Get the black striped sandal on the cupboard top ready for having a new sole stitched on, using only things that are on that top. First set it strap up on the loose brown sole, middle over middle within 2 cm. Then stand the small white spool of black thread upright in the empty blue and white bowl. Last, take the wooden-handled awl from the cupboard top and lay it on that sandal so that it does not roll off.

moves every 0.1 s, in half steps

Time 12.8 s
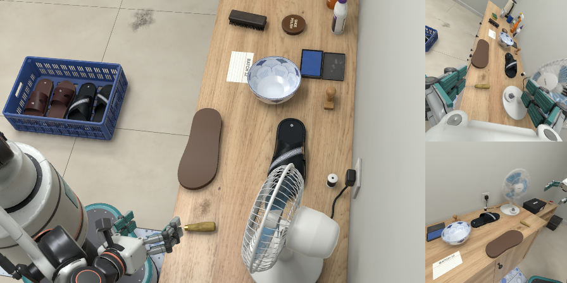C561 R448780353541553574591467474120e368666364

R497498500
R497502500
R497512500e500516500
R497528500e499532501
R499540501e501542499
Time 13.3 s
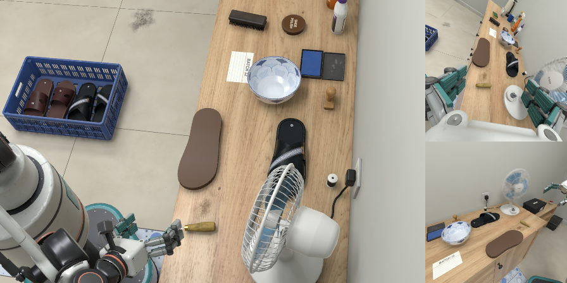C561 R448785353541553574591467474120e368670363

R499548501e507546493
R497548500e505546494
R497540500e501542499
R496534502e497538503
R496534502e499538501
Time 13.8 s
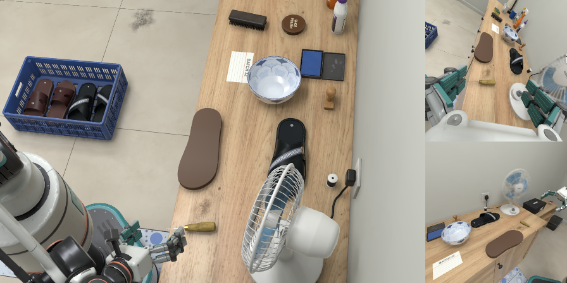C561 R448798353541553574591467474120e369682362

R497536500e500540500
R497536500e500540500
R499536501e499540501
R499528501e495536506
R497514500e492526509
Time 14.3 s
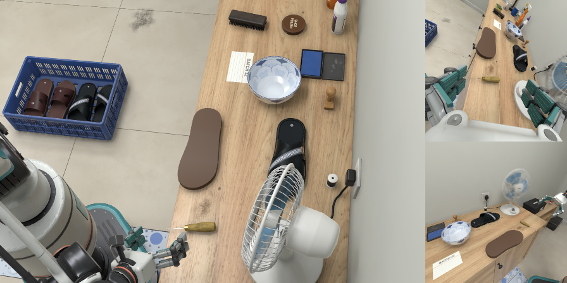C561 R448807353541553574591467474120e369693363

R497502500
hold
hold
hold
hold
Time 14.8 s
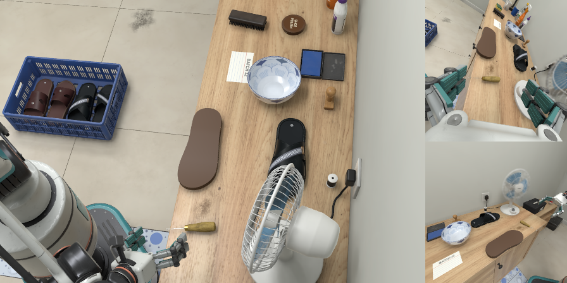C561 R448807353541553574591467474120e368694364

R502494513497492500500
R506488525493484502500
R514484541489472503500
R520478555486462503500
R526476563483456503500
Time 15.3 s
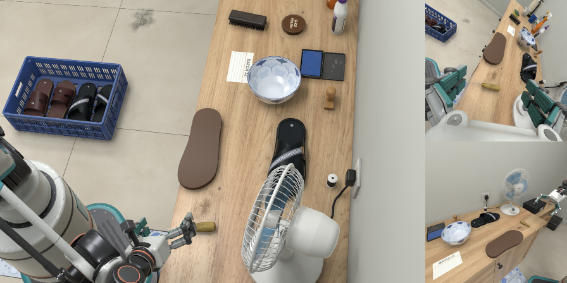C561 R452804363520561576595468500120e369693369

R526476566479452502500
R529476566477452501500
R530476564479452499500
R532480560479452496500
R533482558479452494500
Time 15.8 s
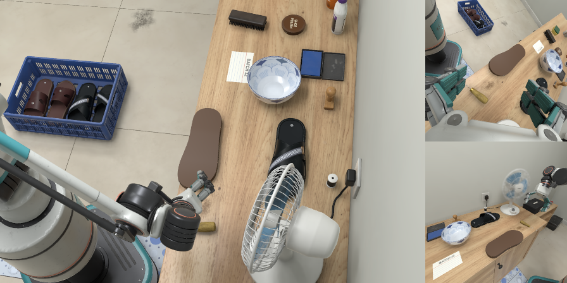C561 R461799381487577563583474550120e374692379

R534484557480452492500
R536488556481452491500
R540490554484452491500
R541490553486452489500
R543492551487452490500
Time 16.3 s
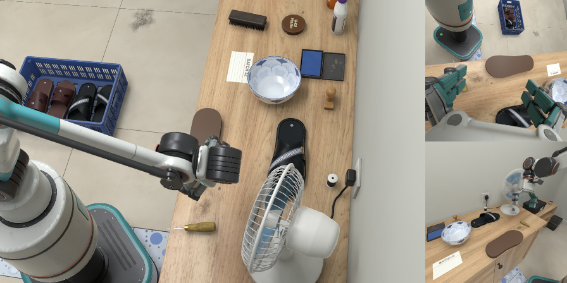C561 R472796396469587538547480586120e382694387

R541496550490450490500
R545498548491448492500
R547498547491450492500
R548500545493450493500
R548502542494448495500
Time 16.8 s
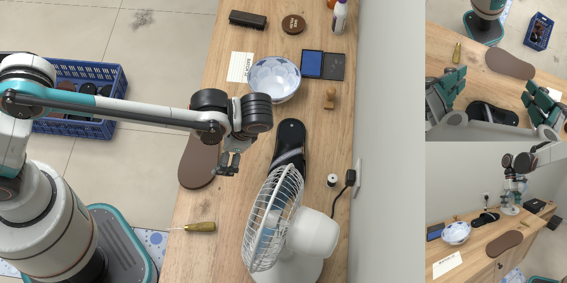C561 R486796409462592512498486599120e394701395

R549506541496448496500
R552508541494448497500
R554508539494448497500
R553510537493448499500
R555512535493448499500
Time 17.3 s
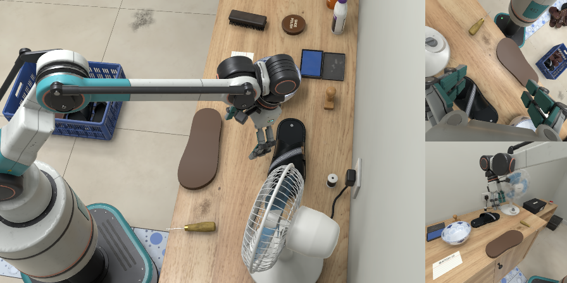C561 R502799420463592487449492586120e408711405

R558514535492448500500
R559516531490448502500
R560518529489448500500
R562520528486448500500
R562522528484450502500
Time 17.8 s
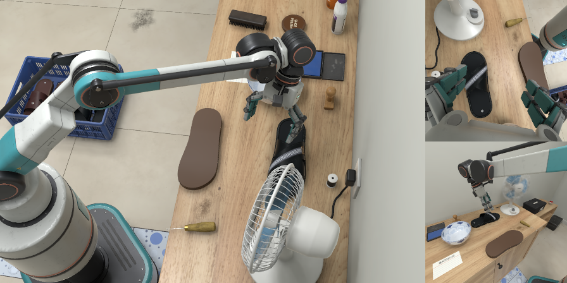C561 R519805428474589461414497551120e420727417

R560528524484452502500
R557532518483454501500
R547542511486462500500
R533548503490472499500
R518544495494484497500
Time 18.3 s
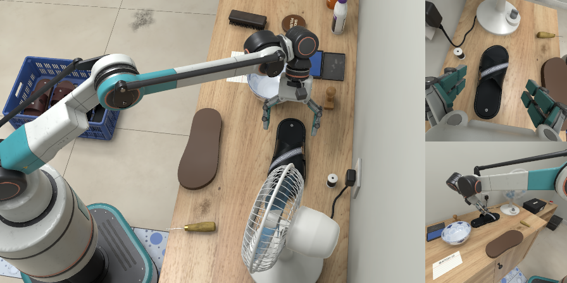C561 R533817432489582444402500518120e426742426

R505530494
R498514496
R497502497500500500500
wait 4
R497496500
R494494500
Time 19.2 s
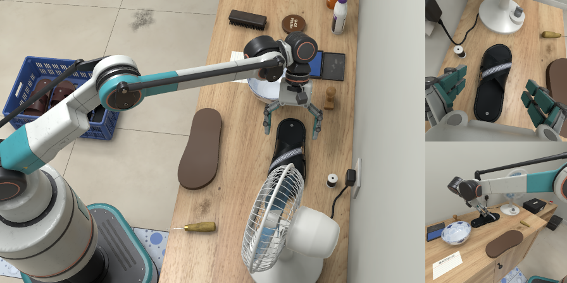C561 R533820431490582444401500517120e427743426

hold
hold
hold
R499512499
R498530496
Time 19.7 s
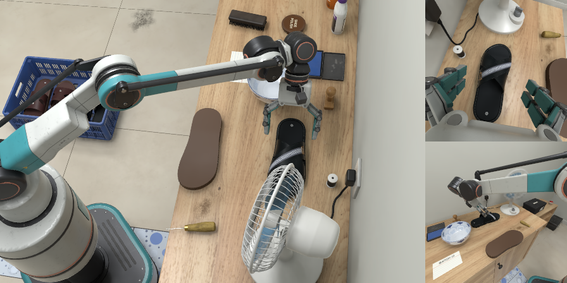C561 R533821431490582444401500517120e427743426

R498548493
R497560492
R497556492500498500500
R497546492
R496534493
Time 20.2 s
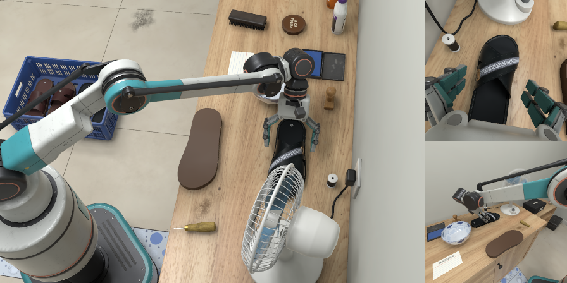C561 R533836429491582443401500516120e430748426

R496524496
hold
R497500500
R497496500501500499460
R500496500501500499460
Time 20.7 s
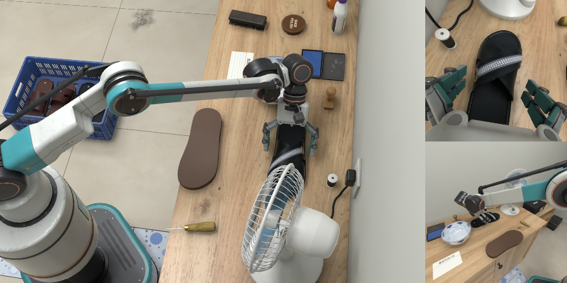C561 R532840428491582444401500516120e430749426

R500496500500500500460
hold
R497498500500500500460
R494498500500500500467
hold
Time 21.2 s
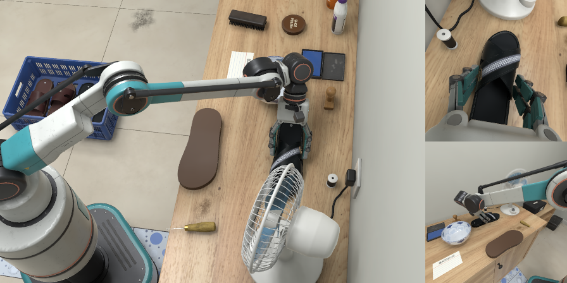C561 R532839429491582444401501516079e430749426

hold
hold
hold
hold
R498484496
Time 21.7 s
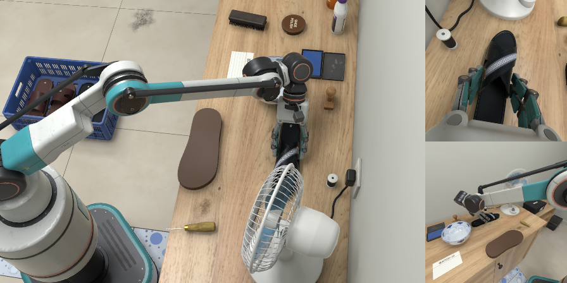C561 R532839429491582444401501516065e430749426

R498462496
R491434497500500500490
R482420499500500500500
R463434498
R443456499
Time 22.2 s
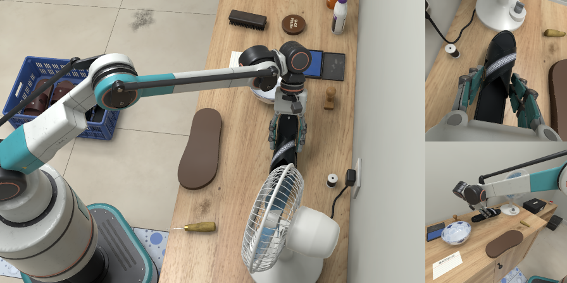C561 R530826428491583444401500516063e425738424

R417470501500502500504
R393476506503502500500
R382484515
R385492523
R402500528
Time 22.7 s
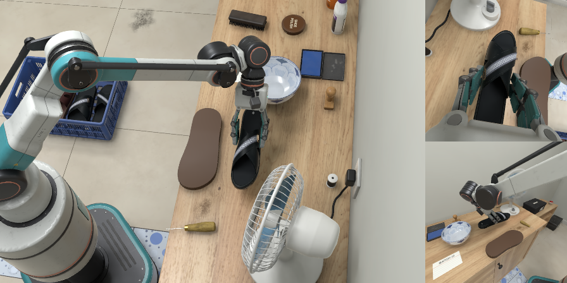C561 R501820431492583445401501516064e407716423

R422506528501502501500
R446506523
R464502515
R482500508
hold
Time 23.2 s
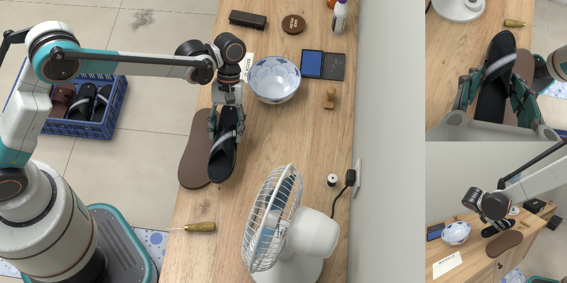C561 R487822436491584446401501517064e401711424

hold
hold
R484500502
R465502505
R444506510
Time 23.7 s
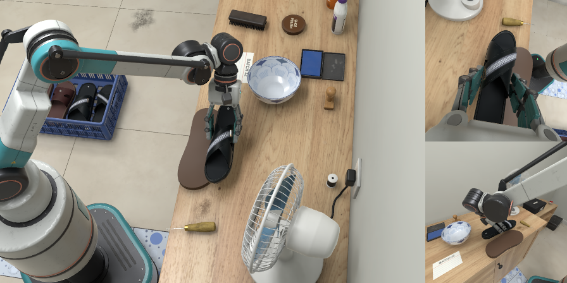C561 R484823436491584446401501517064e399710424

R431510512
R435516510
R448524509
R465528505
R480528503
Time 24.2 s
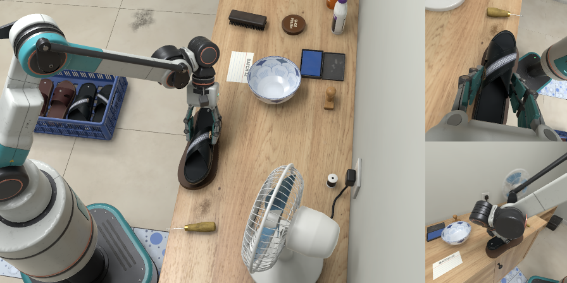C561 R469829439491584446401501517064e394707426

R490524502
R496522499500500500540
R497512497500500500540
R499502499500500500540
R499500499501500499537
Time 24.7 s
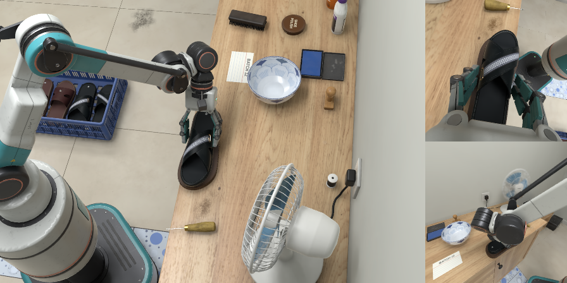C561 R467834439491583446401500517081e396709428

hold
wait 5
R500498497
hold
hold
hold
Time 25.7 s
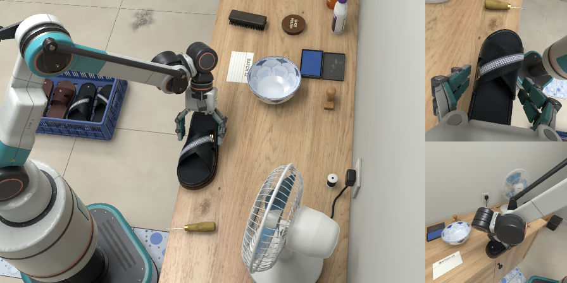C561 R467834439491584446401501517108e396709428

R500478500500500500507
R500454503
R500428506
R503412506
R516414501497494500500
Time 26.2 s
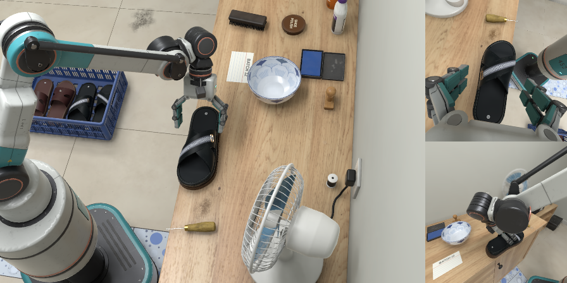C561 R468818441492584446401501517115e390703424

R534428493493484502500
R559452484489474500500
R581472475487464499460
R601484469484454499460
R612488463486448498460
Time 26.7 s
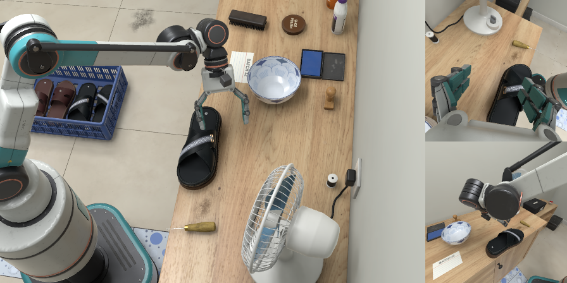C561 R490808435510577437401500484099e391704423

R616492458487446496460
R616496455490446496460
R616498455496444496470
R616500453497444497500
R613502450499444499500
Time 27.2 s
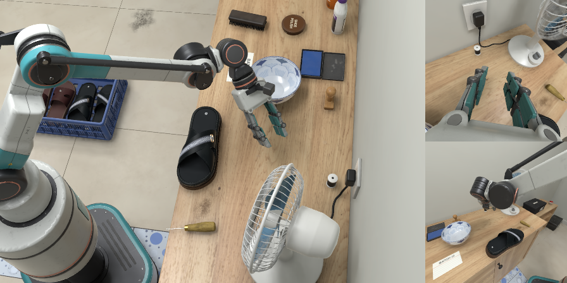C561 R522808423541574446421499438044e397706418

R614504448500444497500
R612506446501444499500
R607510444501444499500
R596516448501450499500
R581522455501460499500
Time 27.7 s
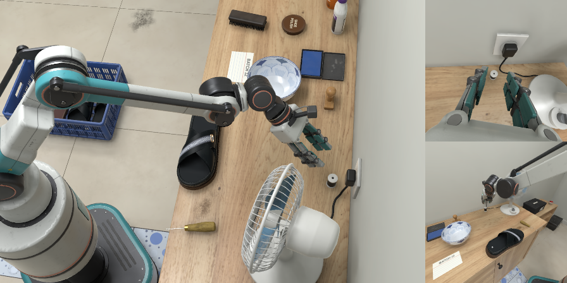C561 R548811411560575470456500410044e407711408

R560538468500472497500
R542552479500482497500
R524546489
R510532495500496500500
R500514497
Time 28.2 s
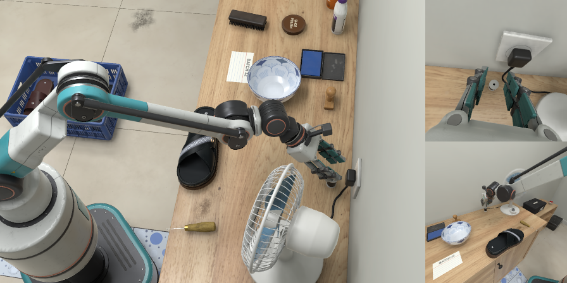C561 R559823405564574480471500404044e416719404

hold
hold
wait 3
R497496503
R496496504
hold
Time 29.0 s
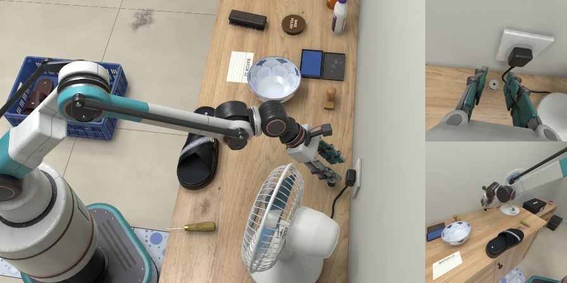C561 R559824406564574480471500404044e416720404

hold
hold
R500508497
R501522496
R503536494
R504540493
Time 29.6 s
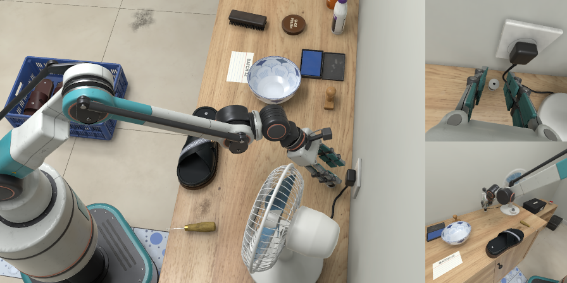C561 R560827405564574480471500404044e419722404

R505532494500502500500
R503520497
R499508501
R497500500
R497496500
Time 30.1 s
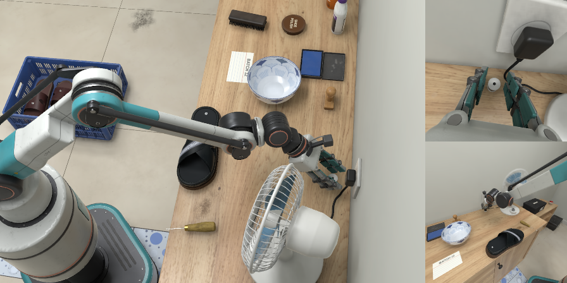C561 R561835404564574480470500405044e422726404

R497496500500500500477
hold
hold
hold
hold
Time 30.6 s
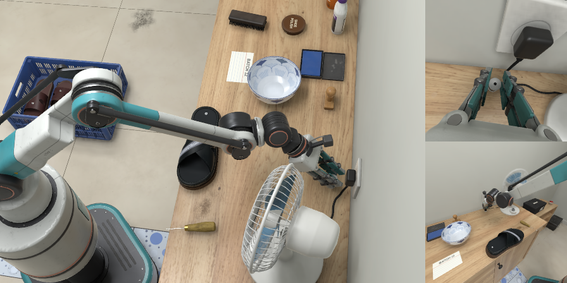C561 R561835404564574480470500405026e422726404

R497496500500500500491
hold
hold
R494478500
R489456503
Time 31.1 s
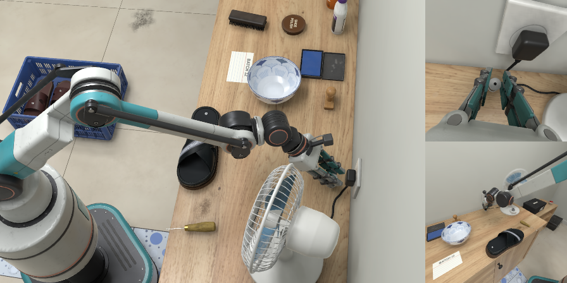C561 R561833404564574480470500405026e421725404

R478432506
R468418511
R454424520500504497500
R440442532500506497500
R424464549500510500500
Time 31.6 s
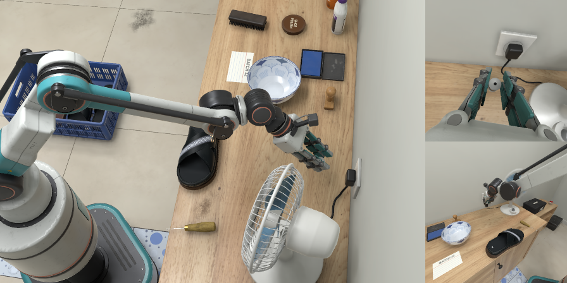C561 R548814410564574478467500406028e408712405

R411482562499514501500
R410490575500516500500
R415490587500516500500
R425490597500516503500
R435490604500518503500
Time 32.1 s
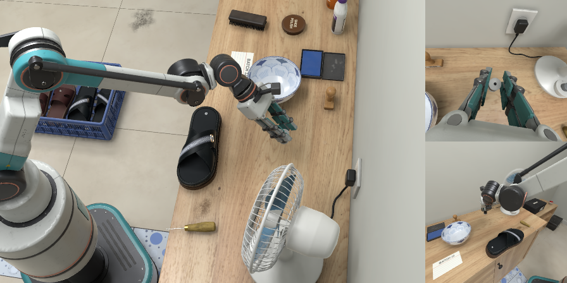C561 R526812432559574468453500412027e396704414

R451492610500518500500
R465492616500518500500
R481492619501518501500
R494490620501518501500
R508490617500516500500
